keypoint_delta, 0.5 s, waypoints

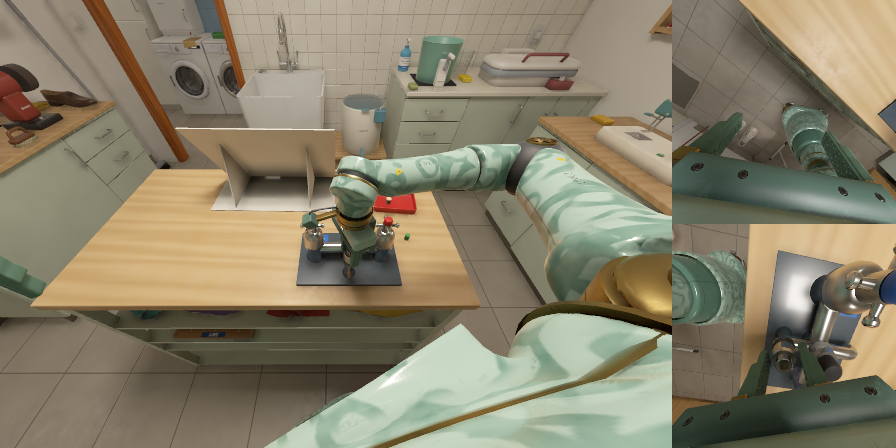R 33 439 298, -1 100 0, -40 -1 92, 39. L -430 257 99, 0 100 0, 89 0 45, 110. Base. Head -27 48. Camera 538, 0 75 67, 100 0 0

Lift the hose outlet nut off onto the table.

R500501501488499536512499461 L500500500 B500500500
